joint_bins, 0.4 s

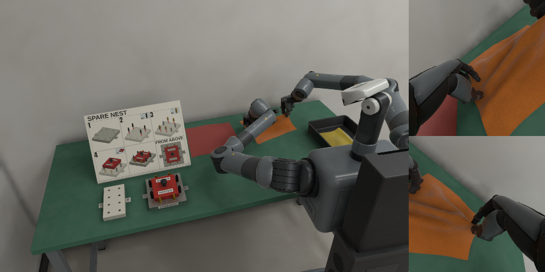R joints 102 40 -102 61 -88 48 -138, 721 -41 886, 1 0 -100, 100 8 1, 0, tips 16 37 122, 24 50 123, 6 45 64, -14 43 56. L joints 56 46 -53 94 39 -77 62, 687 146 837, -1 0 -100, -99 -11 1, 10, tips 17 -34 124, 26 -76 125, 6 -44 75, -13 -40 67. Torso joints 520. Base. Camera -635 560 1778, 81 -10 -58, -16 -99 -6

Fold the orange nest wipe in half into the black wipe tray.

128 128 128 128 128 128 128 0 128 128 128 128 128 128 128 128 128 128 128 128 128 128 128 128 128 128 128 2 128 125 128 128 128 128 128 128 128 128 128 128 128 128 128 128
